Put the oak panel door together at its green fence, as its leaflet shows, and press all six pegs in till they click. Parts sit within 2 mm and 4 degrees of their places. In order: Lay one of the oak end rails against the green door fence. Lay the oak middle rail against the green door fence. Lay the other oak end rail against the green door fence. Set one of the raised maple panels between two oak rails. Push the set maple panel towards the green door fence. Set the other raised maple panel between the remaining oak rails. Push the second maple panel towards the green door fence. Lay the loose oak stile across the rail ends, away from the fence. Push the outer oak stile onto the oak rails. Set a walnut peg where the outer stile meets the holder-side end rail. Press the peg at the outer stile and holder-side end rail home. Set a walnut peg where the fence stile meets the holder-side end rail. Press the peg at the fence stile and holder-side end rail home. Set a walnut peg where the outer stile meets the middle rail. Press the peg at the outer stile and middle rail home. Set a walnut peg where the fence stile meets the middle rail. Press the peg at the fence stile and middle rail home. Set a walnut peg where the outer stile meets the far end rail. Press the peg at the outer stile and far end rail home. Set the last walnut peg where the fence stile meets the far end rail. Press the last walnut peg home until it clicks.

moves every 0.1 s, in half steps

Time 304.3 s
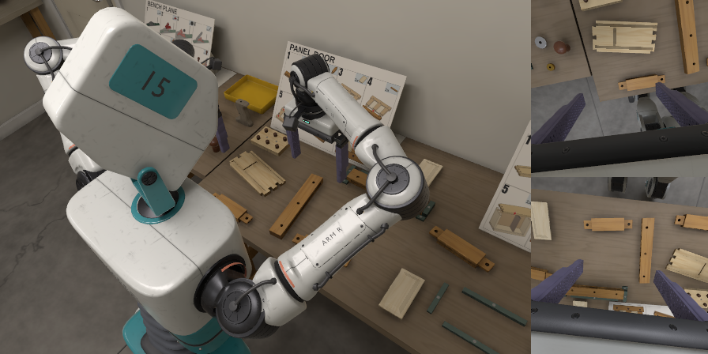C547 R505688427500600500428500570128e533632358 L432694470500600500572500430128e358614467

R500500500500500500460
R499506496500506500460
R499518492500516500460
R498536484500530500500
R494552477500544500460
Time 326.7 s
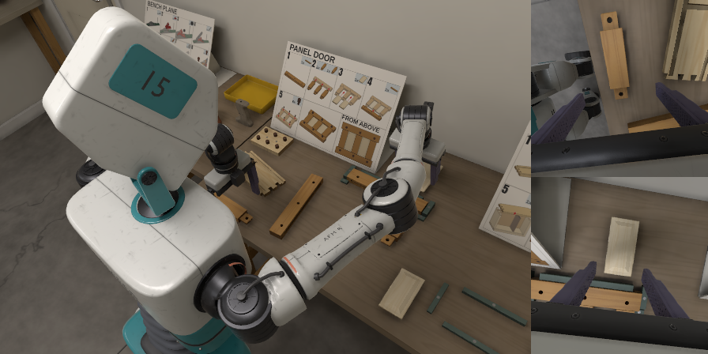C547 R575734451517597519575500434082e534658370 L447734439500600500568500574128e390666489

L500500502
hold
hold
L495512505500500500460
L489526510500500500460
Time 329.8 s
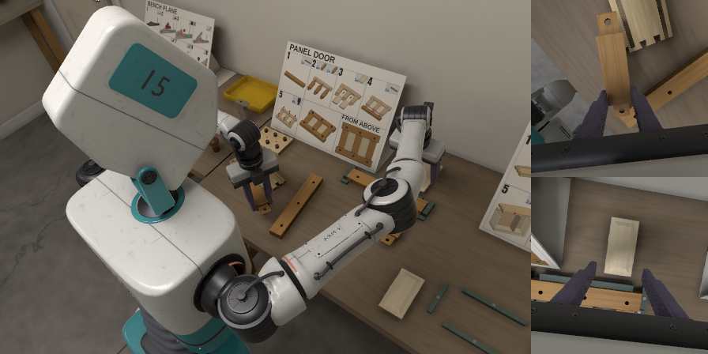C547 R575734451517597519575500434082e534658370 L466734439499600500594501533039e407665485

L614500491500578498500
L614500491500578498500
L614500489502576498500
L612500491502576498500
L606504492502572498500
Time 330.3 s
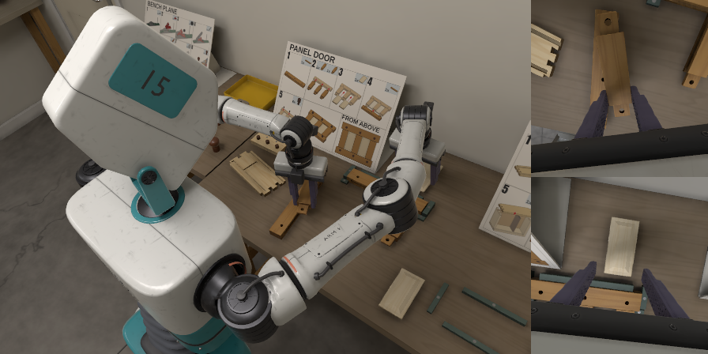C547 R575734451517597519575500434082e534658370 L497734436499600500592501461039e431665472

L584520493501556496500
L556538498501538496500
R500500500 L528544500500520498500
L510540500
L502524502
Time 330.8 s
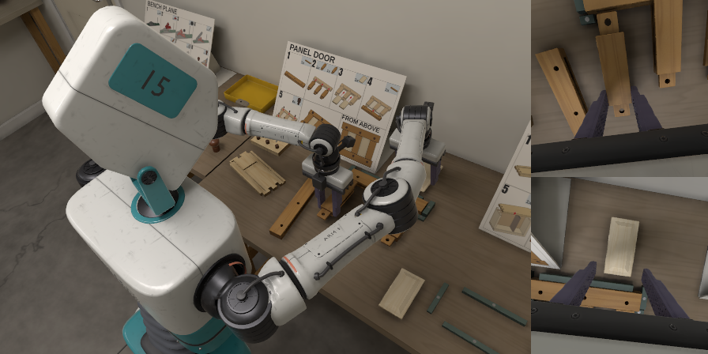C547 R575734451517597519575500434082e534658370 L510742435499600500575500434039e441670462

L500508502502500498500
hold
hold
L500512502
L501522506
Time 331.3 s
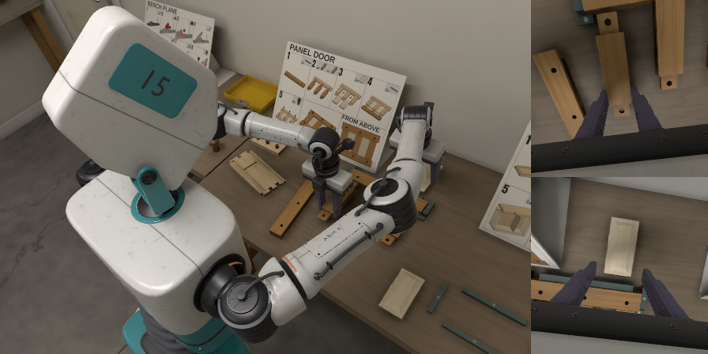C547 R575734451517597519575500434082e534658370 L510745435500600500575500434039e440671463

L506518511
L513506516
L517502520
L520502525
L520502525
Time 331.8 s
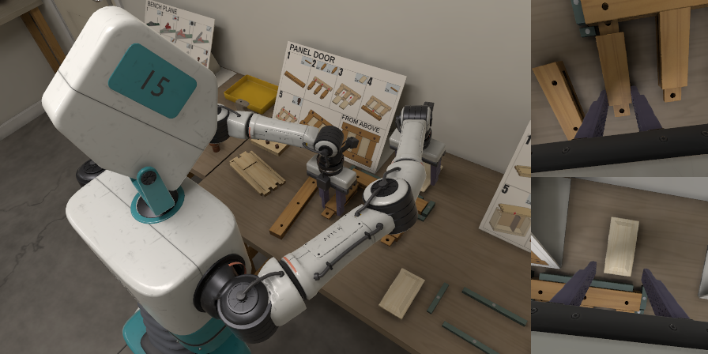C547 R575734451517597519575500434082e534658370 L514747440500600500575500434039e442672461

L518502524
L512502514
hold
hold
hold
L503502506500500500515
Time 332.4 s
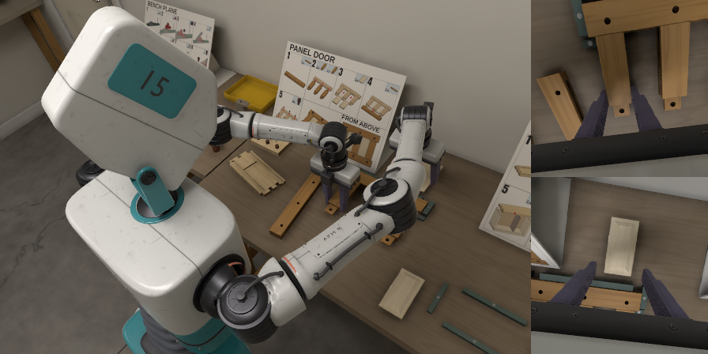C547 R575734451517597519575500434082e534658370 L516747442500600500575500434039e443672459

hold
hold
hold
hold
hold
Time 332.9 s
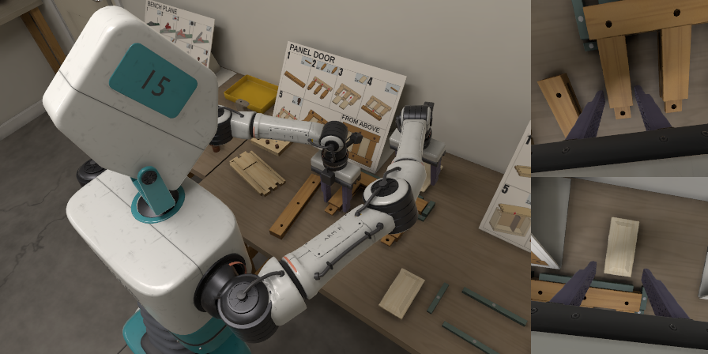C547 R575734451517597519575500434082e534658370 L516747443500600500575500434054e443672459

hold
hold
hold
R500512500 L500484500
R500528502 L500466500
R500544502 L498452500
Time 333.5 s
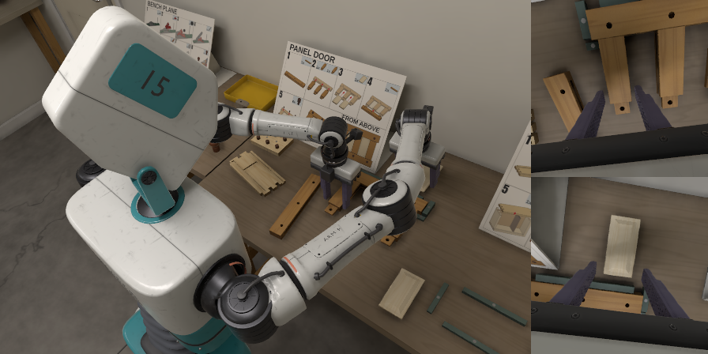C547 R575737451517597519575500434082e534659370 L516743443500600500575500434054e443670459

R500550502 L492448503
R500542500 L470456513500498500500
R500528500 L444470521500494500500
R500514502 L420478532500492500500
R500504500500502500460 L403482539500492500500
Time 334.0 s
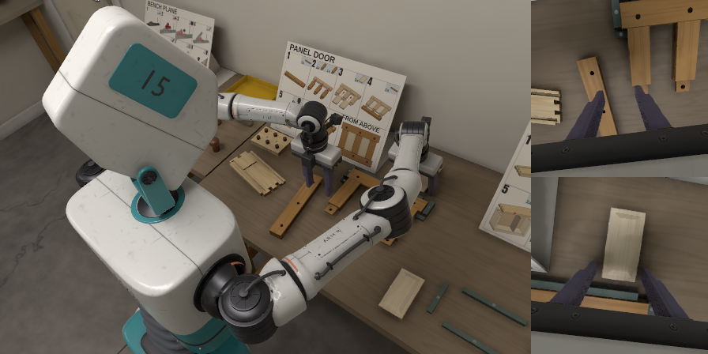C547 R575746452517597519575500434082e533665372 L502732449501600501578500438054e433664470

R500500500500502500460 L393484542500492500500
R500500500500500500460 L393484541498492502500
L400486537498492502500
L412488534498492502500
R500500500500500500460 L433490526499494504500
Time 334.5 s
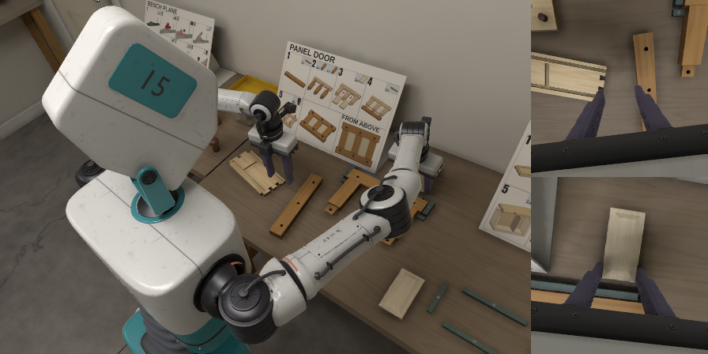C547 R575746452517597519575500434059e533665372 L476728459501600500582499443054e407663485

R500500500500500500490 L456494517
R500500500500500500490 L479498507500498502500
R500500500500500500490
hold
hold
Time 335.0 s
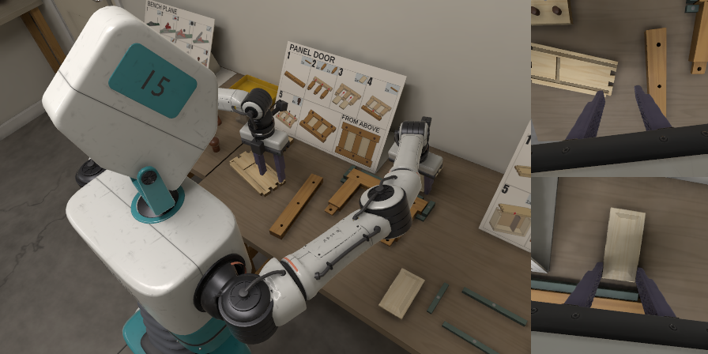C547 R575746452517597519575500434059e533665372 L472727460500600500583500444054e402662487

hold
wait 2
R500482500
R498462498
R493444495
R482440489
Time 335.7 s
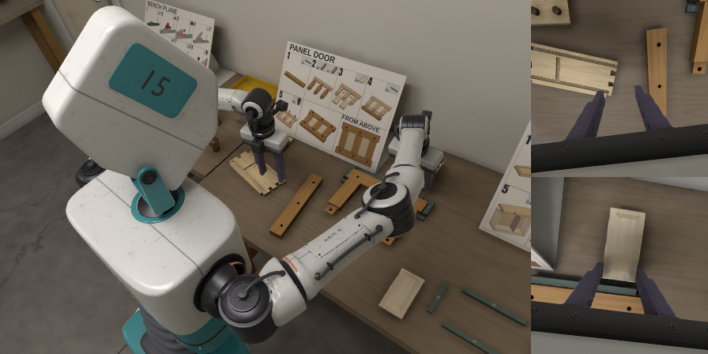C547 R574739451517597519575500434059e534660370 L472728460500600500583500444054e402662487

R455460472e523448452
R429484456e527448435
R408496443e524454432
R397498437e519460436
R391500436e512466446
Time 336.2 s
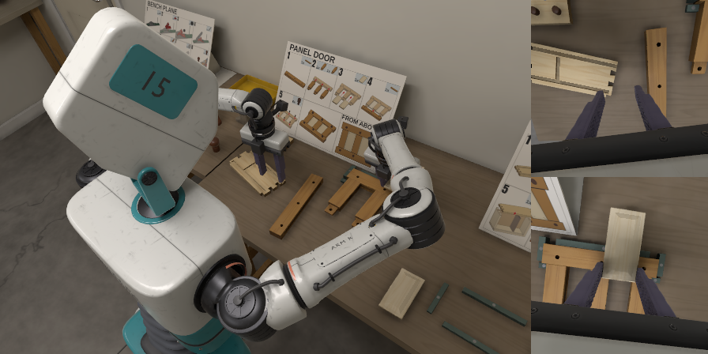C547 R554734439518596520575500434059e540647354 L472727460500600500583500444054e402662487

R391500436e507468452
R393502433e503472463
R393502435e500476474
R393502435e498480484
R391500436e495480495
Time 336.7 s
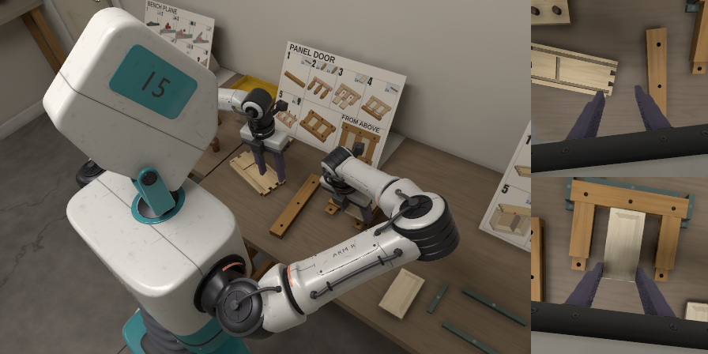C547 R525734421518596520575500434059e541640345 L472728460500600500583500444054e402662487

R393500437e494482503
R400504440500500500500e494488513
R420520453e494500525
R445536468e497516533
R471544482e500522528
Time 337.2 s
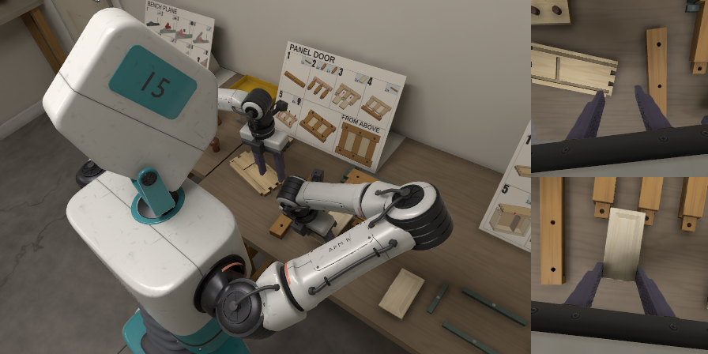C547 R502737408518596520575500434059e539639349 L472728460500600500583500444054e402662487

R489540494e501522520
R498524498e503516508
R500508500e502508502
Re500498500
hold
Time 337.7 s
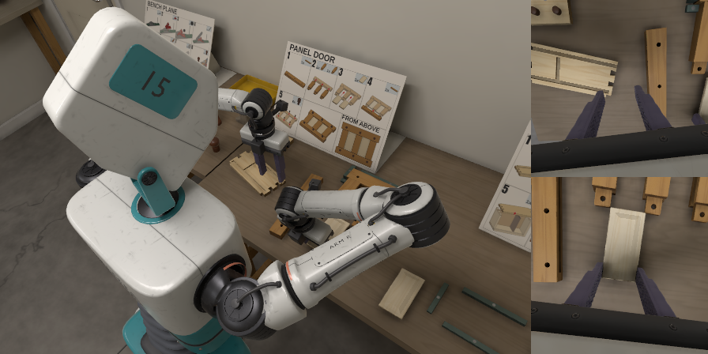C547 R500743406517596520575500434059e539642352 L472728460500600500583500444054e402662487

hold
R500510500
R500522502
R505518509
R515504516
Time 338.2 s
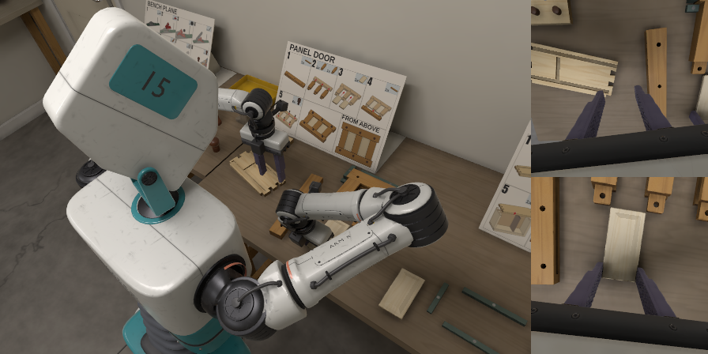C547 R500746407518596520575500434059e540644353 L472728460500600500583500444054e402662487

R522500523
R525500529
R527502532
R529502534e499498504
R535502541e499500506
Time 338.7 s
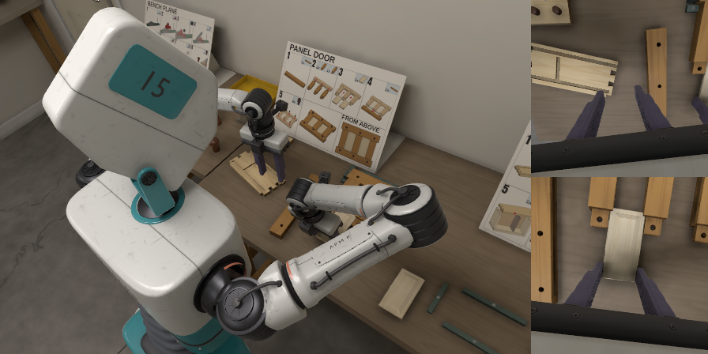C547 R506746414517597519575500434059e540644354 L472727460500600500583500444054e402662487

R539502547e499500506
R537502541
R529502532
R517502518
hold
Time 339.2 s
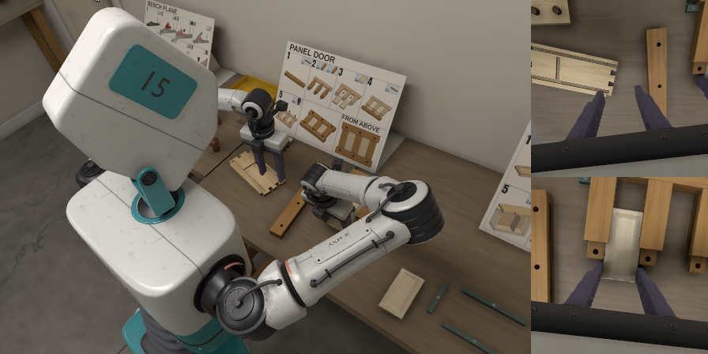C547 R515746424517597519575500434059e539645356 L472728460500600500583500444054e402662487

hold
hold
R500502500500500500510
hold
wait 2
R500500500
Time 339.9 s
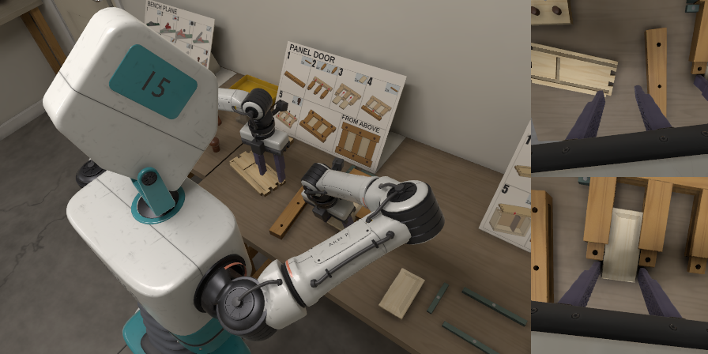C547 R515747424517597519575500434069e539645356 L472728460500600500583500444054e402662487

hold
R493498495
R485498484
R480498475
R478498473
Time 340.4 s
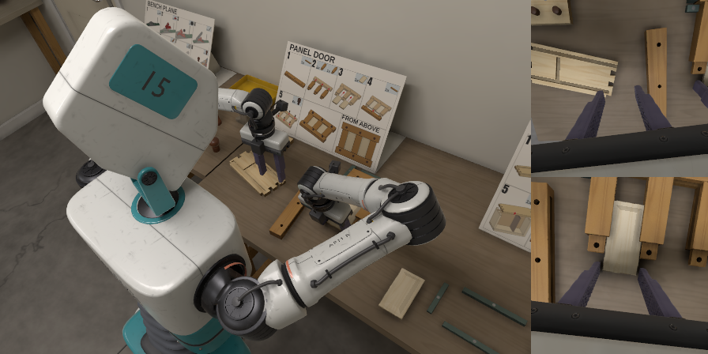C547 R513746421517597520575500434069e539645355 L472728460500600500583500444054e402662487

R483498480
R491500491
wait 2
R500500500500500500460
R500500500500500500460
R500500500500500500460
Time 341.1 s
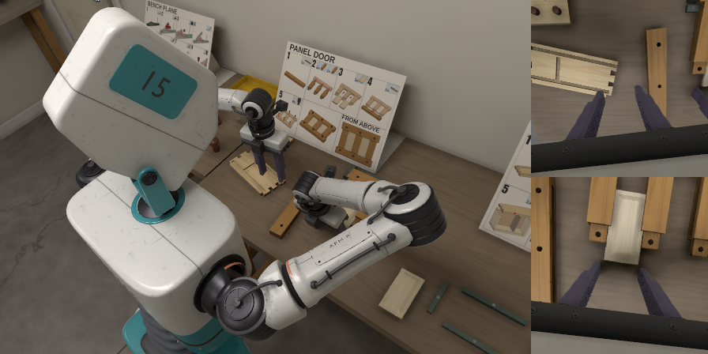C547 R510746419518596520575500434069e539644354 L472728460500600500583500444054e402662487

hold
R502500500500500500460
R502500500500500500477
R500500500
hold
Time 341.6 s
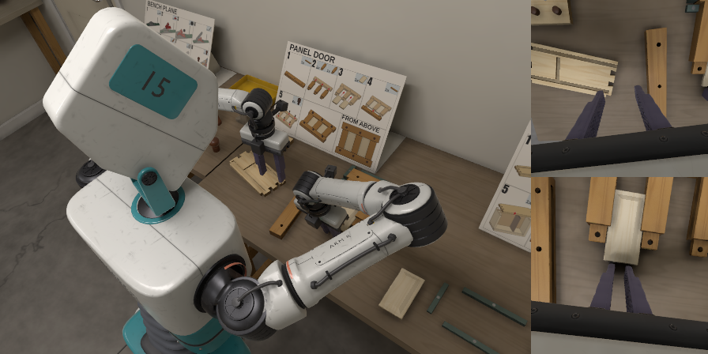C547 R510746419517596520575500434018e539644354 L472728460500600500583500444054e402662487

R505500507
R517500520
R529500534e497500509
R537500543e496502513
R537500541e496504513
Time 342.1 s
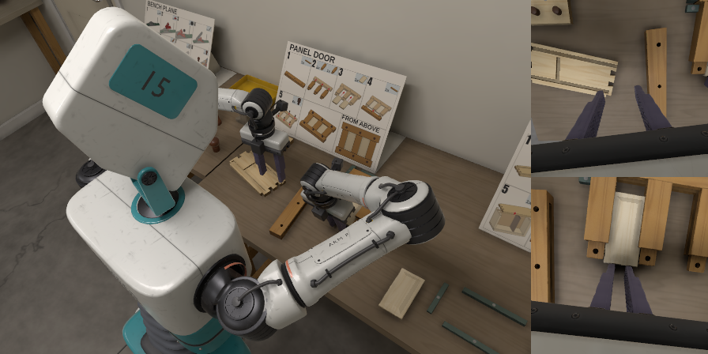C547 R516746425517597519575500434018e539645356 L472727460500600500583500444054e402662487

R527500530e497504509
R515500518
R505500509
hold
R502498502
hold
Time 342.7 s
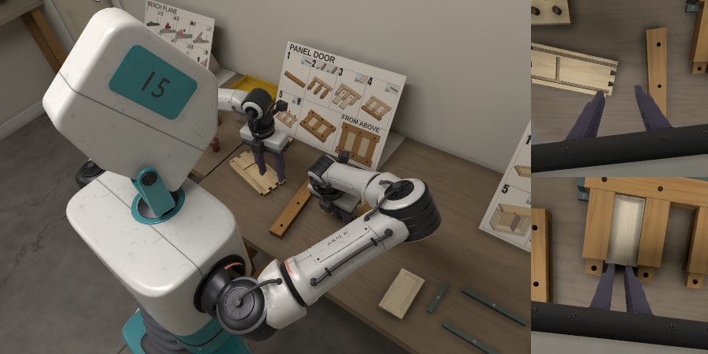C547 R520746429517597519575500434018e538646357 L472727460500600500583500444054e402662487

R502494500
R497482496
R495466495
R497452494
R504454485498498502540
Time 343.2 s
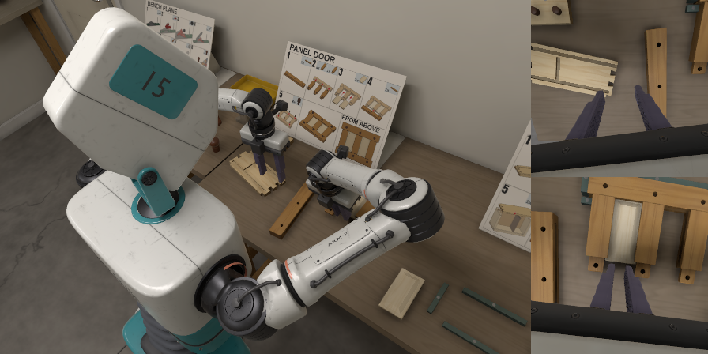C547 R519739429518596520575500434018e539642355 L472728460500600500583500444054e402662487

R509468466496498503540
R517484439495500505540
R525494413493500507540e518492418
R531500396491500507540
R532502390491498507540
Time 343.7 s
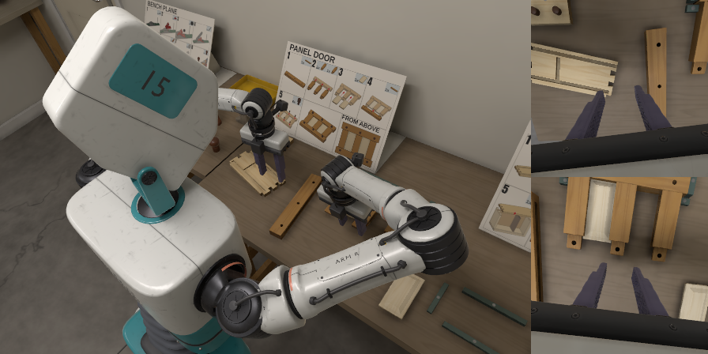C547 R524734410512598515575501434057e542640335 L472727460500600500583500444054e402662487

R534502388489498508525e509530385
R534500388489500508500e500540383
R532500388489500508500e491550384
R534500388487498508500e481552386
R532502392487498508500e472546397
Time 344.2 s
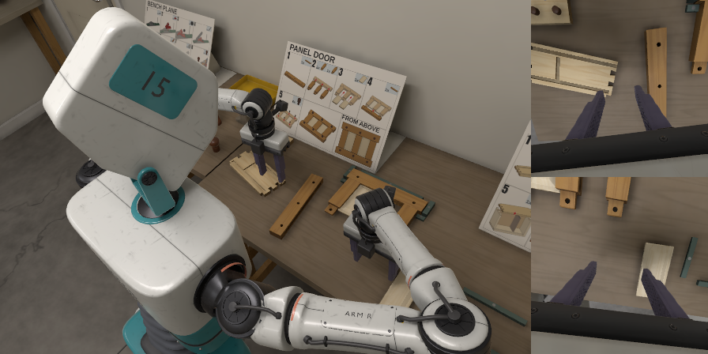C547 R533734379505600507576501436082e541651302 L472728460500600500583500444054e402663487

R531502400489500506500e466534412
R524500419491500505500
R516500443
R511500468494500501500
R506500487496500501500
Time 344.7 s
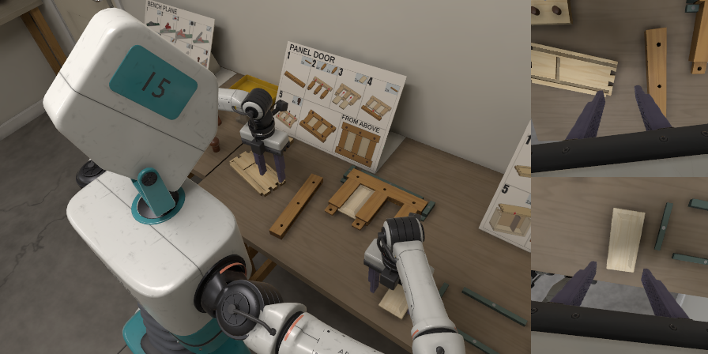C547 R539735361500600501577501436082e534659285 L472727460500600500583500444054e402663487

hold
hold
hold
R500512500
R500528502
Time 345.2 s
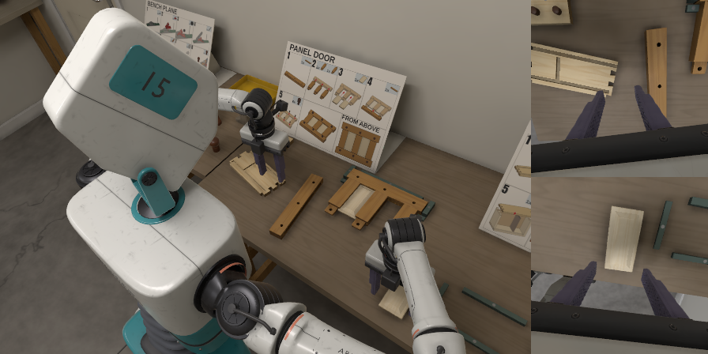C547 R539736360500600500577500436082e534659286 L472728460500600500583500444054e402663487

R500542502
R502550502
R500544500
R498530500
R500514500
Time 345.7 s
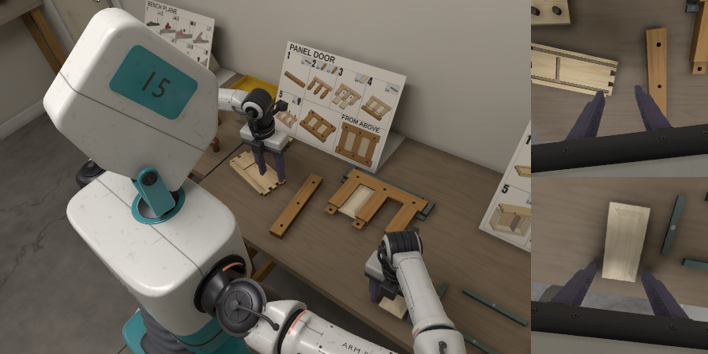C547 R539747360500600500577500436082e535660288 L472728460500600500583500444054e402663487

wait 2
R500500500500500500460
R500500500500500500460
R500500500500500500460
hold
R500500500500500500460
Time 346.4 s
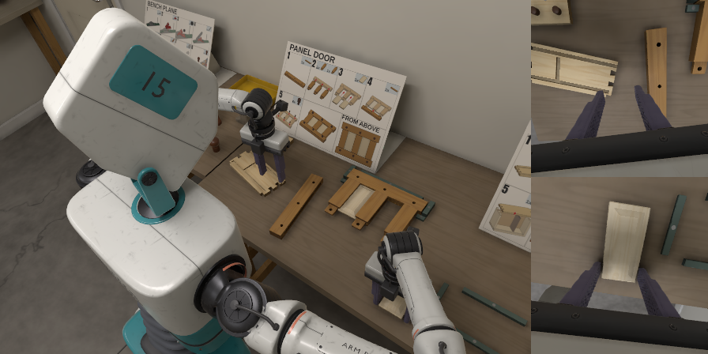C547 R539747360500600500577500436067e535660288 L472728460500600500583500444054e402663487

R500500500500500500460
R500500500500500500490
R500500500500500500490
R500500500500500500490
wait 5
R500482500
R500464502
R495448507 L500500500
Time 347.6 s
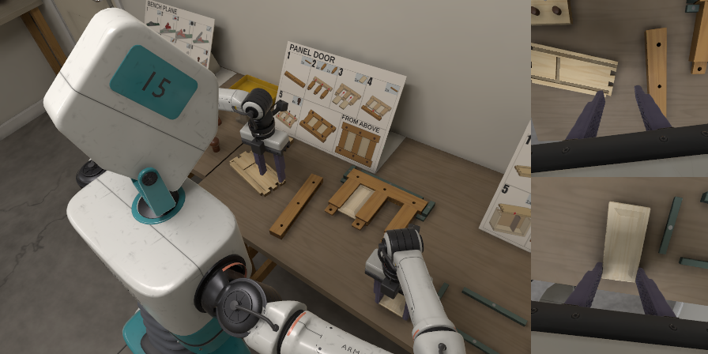C547 R539744360500600500577500436059e535660287 L472728460500600500583500444054e402663487

R488444514
R473458536
R458480559500502500500
R443494579
R435500591500502500500
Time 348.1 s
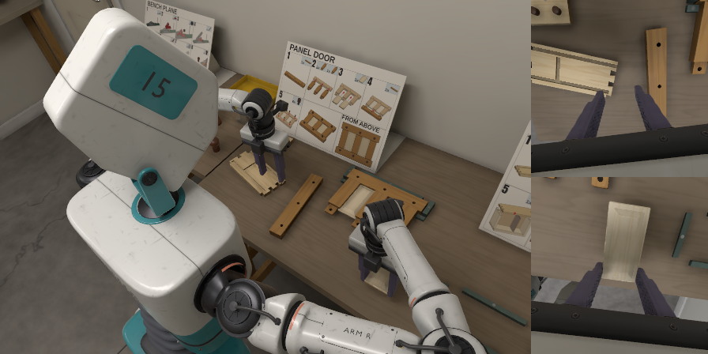C547 R530734373500600500576500435059e540653300 L472728460500600500583500444054e402663487

R435502591
R441504580502502502500
R458510555
R477516532
R492512513
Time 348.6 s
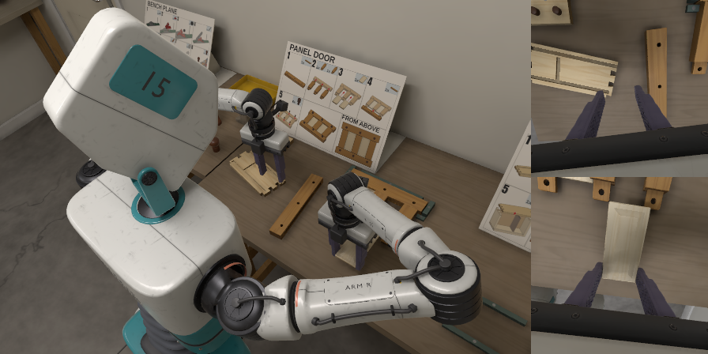C547 R517737391500600500575500434059e545649324 L472728460500600500583500444054e402663487

hold
hold
R500520500
R500540500
R500546500502502498500
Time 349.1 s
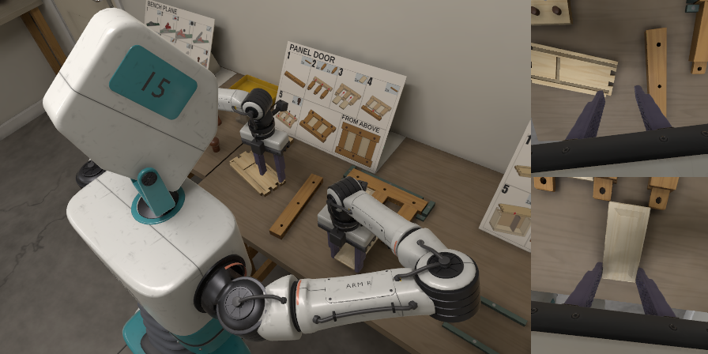C547 R516742391500600500575500434059e545652326 L472728460500600500583500444054e402663487

R502540502e501512510
R507524507500500500500
R515506518
R520500523
R525500529
